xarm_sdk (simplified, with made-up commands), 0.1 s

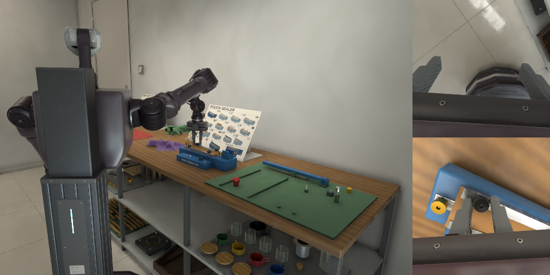R 544 -411 845, 0 0 -100, -30 -95 0, 26. L 554 185 648, 0 0 -100, 0 -100 0, 110. Base. Camera -956 -354 1237, 97 -7 -23, -7 -100 2
right.set_servo_cartesian([543.6, -411.3, 845.3, 179.8, 0.1, -17.3])
right.set_gripper_position(198)
left.set_servo_cartesian([553.8, 184.7, 648.2, -179.9, 0.1, 0.0])
left.set_gripper_position(850)
base.move(0.0, 0.0, 0.0)

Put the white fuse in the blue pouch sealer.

right.set_servo_cartesian([542.9, -413.1, 863.1, 179.8, 0.0, -17.3])
left.set_servo_cartesian([553.7, 185.0, 648.3, -179.9, 0.0, 0.0])
